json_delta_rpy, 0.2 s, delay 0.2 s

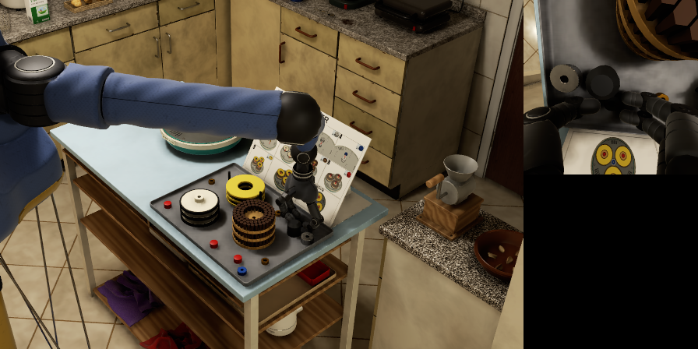R 639 -625 14, 0 0 -100, 28 96 0, 30, tips 0 -27 158, 15 25 160, -15 25 160. Base. Camera -885 -1337 1393, 71 40 -58, 49 -87 1

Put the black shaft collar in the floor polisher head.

{"arm": {"position": {"x": 0.9, "y": 0.1, "z": -4.1}}}
